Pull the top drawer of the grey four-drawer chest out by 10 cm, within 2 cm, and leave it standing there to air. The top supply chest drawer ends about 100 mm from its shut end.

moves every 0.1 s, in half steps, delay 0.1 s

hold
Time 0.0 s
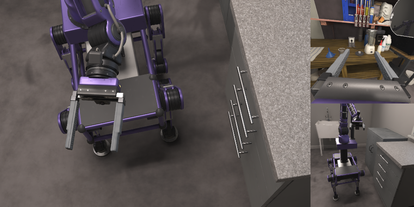C566 R453686302491507401400501509080e429635436

hold
R500500500
hold
Re492500497
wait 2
Re492500497
hold
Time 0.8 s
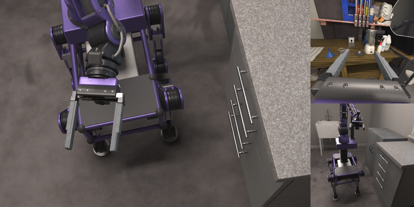C566 R453686302491508401400501509080e428635435

R497500499
Re491500495
hold
R497500499501500502500
Re489502494
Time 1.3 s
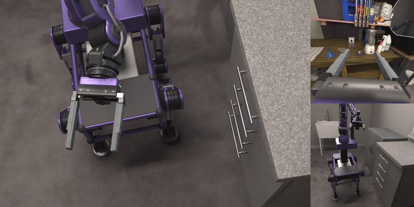C566 R452686302490508401400501510080e426635434

hold
R497502499e485502491
Re482502489
hold
R500502500e480502489
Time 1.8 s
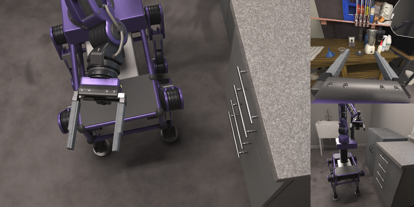C566 R453686302491508401400501509080e423636432

Re470504483
R502506504502500499460e474504487
R518520516507496497460e495500504
R530538528513492494460e515496519
R544556544520490491468e519494527
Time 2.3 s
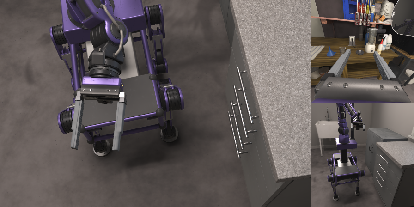C566 R454688304492510401400502508066e418636431

R554570555526488490500e506496522
R555576558530486489500e487498510
R558576559529484487500e481500502
R559572561529486487500e484502499
R560572563529486487500e487502495
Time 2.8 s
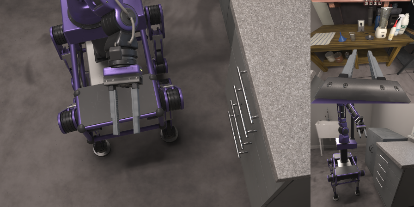C566 R470708320508535407401513497034e417635434

R558572564529486487500
R558570564527486488500
R558570564528484489500
R557568562530484489500
R558568564529486487500
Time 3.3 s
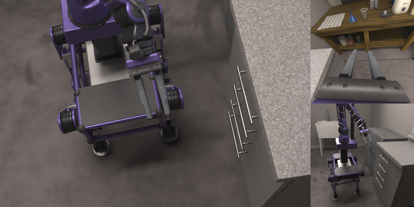C566 R486727338525557422404526488034e417636431

R558568564529486487500
R558570564529486487500
R558570564527486488500
R558568564527484488500
R558568564527484488500
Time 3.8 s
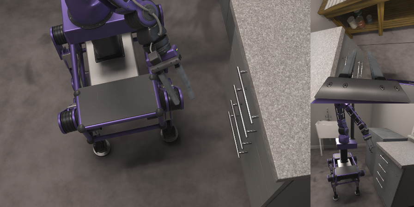C566 R503746356542571444410541485034e413643410

R560568563529486487500
R561568560529486487500
R560568558527486488500
R560568554527486488500
R557564549527486488500
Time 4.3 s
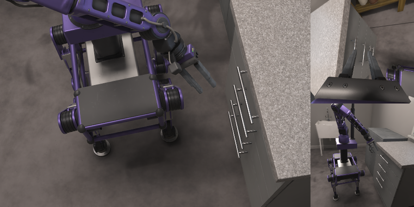C566 R517764372556577468417554486034e414658387

R551558540524488489500
R539544524516490493500
R526526508511494495500
R510510502
hold
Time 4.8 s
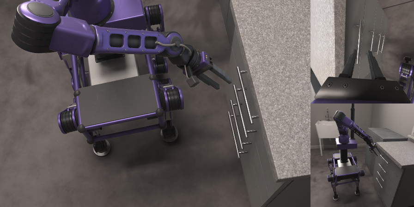C566 R530778381564576489423563490034e420678371

hold
R500500500
R506502499
R518508496
R530514493
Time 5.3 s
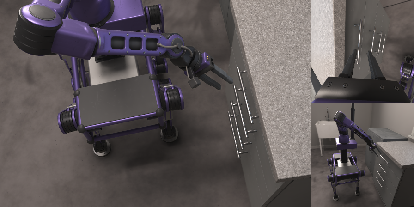C566 R531778381564576489423563489034e420678371

R542522490
R547530492
R547536492
R540538491
R534536493
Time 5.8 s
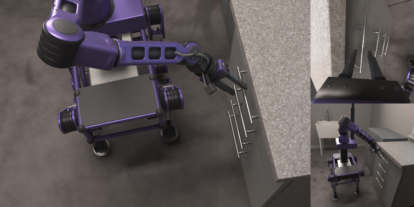C566 R543786378564576489423563489034e431686367

R529532496
R521522497
R512512497
hold
hold
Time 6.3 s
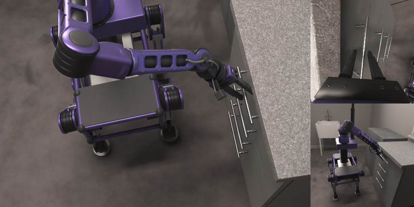C566 R548793377564576489423563489034e438694364

hold
R500500500500500500466
hold
hold
hold
hold
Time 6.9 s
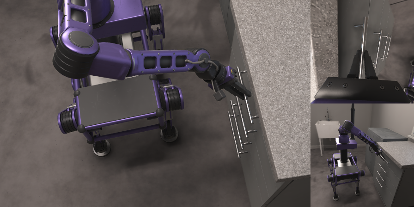C566 R548793377563576489423563490012e437695364

hold
R503496501
R496496500
R484496499
R465496496
R447496494
R430498490
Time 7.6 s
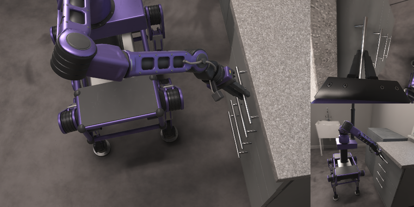C566 R544793377565575489424564490012e432695363

R428498491
R442498493
R447500494
R449500495
R456500496
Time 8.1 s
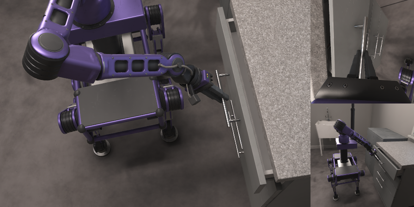C566 R529793375564576489424564490012e420694363

R470500496
R481500498
R491500500
hold
hold
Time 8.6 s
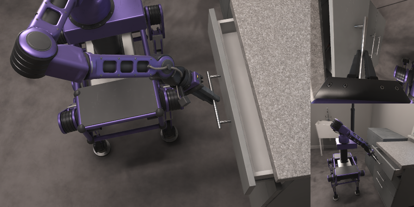C566 R523793374564576489424564490012e413693364

R498500501500500500524
hold
hold
hold
hold
R494494501
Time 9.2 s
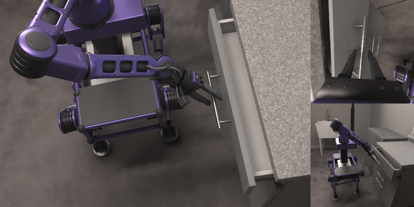C566 R523793374564576489424564490036e413693364

R486484502
R476470505
R468462506
R464458508
R464458508
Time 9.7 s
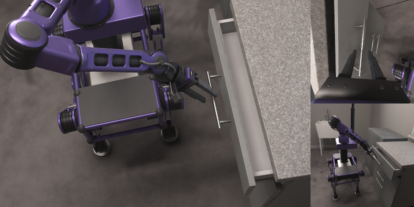C566 R517786375565576489424564490036e406682370

R471466504
R479476503
R490488502
hold
R500500500
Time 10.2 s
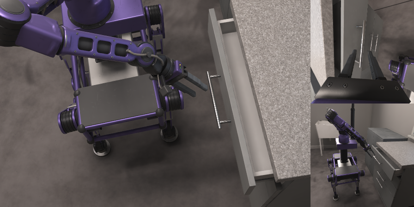C566 R511779376565576489424564490036e402675376

hold
hold
hold
hold
hold
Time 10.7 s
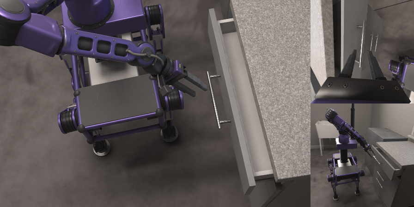C566 R511779376565576489424564490036e402675376

hold
hold
hold
hold
hold
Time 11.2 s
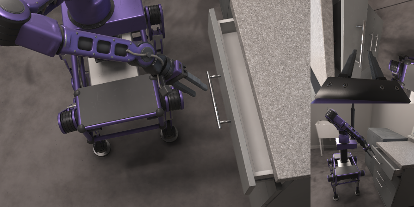C566 R511779376565576489424564490036e402675376

done
